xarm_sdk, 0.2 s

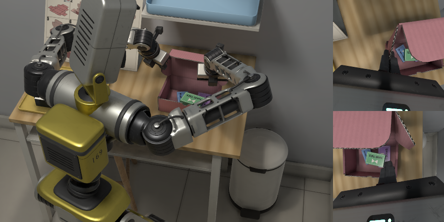R 537 -128 156, 38 22 -90, 48 -88 -1, 0. L 527 78 153, 48 -6 -88, -12 -99 0, 2. Base. Camera -767 -771 1457, 59 38 -71, 53 -85 -1
right.set_servo_cartesian([537.0, -128.4, 156.0, -179.3, -26.0, 28.6])
right.set_gripper_position(0)
left.set_servo_cartesian([526.9, 78.4, 153.3, 179.8, -28.9, -6.8])
left.set_gripper_position(16)
base.move(0.0, 0.0, 0.0)

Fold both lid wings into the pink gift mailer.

right.set_servo_cartesian([538.4, -155.1, 184.0, -179.4, -27.0, 37.6])
right.set_gripper_position(309)
left.set_servo_cartesian([526.6, 78.3, 151.7, 179.6, -28.3, -6.8])
left.set_gripper_position(1)
